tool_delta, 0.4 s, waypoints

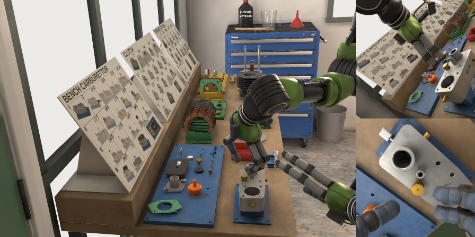R 145 508 903, -3 100 4, 57 5 -82, 33, tips 0 -24 127, 12 26 129, -12 26 130. L 236 445 735, -56 -6 82, 50 76 40, 126, tips 0 75 145, 12 -74 147, -12 -74 147. Base. Camera 608, -2 37 93, 100 6 0

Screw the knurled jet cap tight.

R500501511500500500493t500502502i500495501m500496501 L500500500 B500500500
